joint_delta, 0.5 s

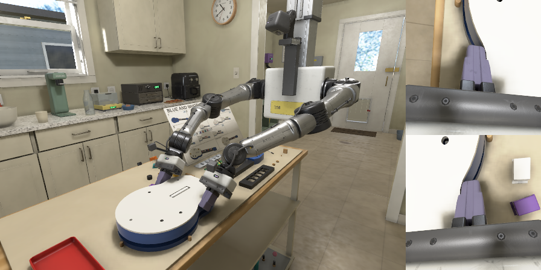R joints 83 8 -113 34 86 -27 -146, 829 -130 61, 71 15 -69, 13 -99 -8, 0. L joints 82 2 -111 34 68 -34 -124, 818 75 58, 72 -5 -69, 1 -100 8, 0. Torso joints 333. Base. Camera 1232 477 436, -69 -67 -27, -69 72 -3

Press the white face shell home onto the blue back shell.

R482482515478509512475500 L484478509469507519480501 B500500500
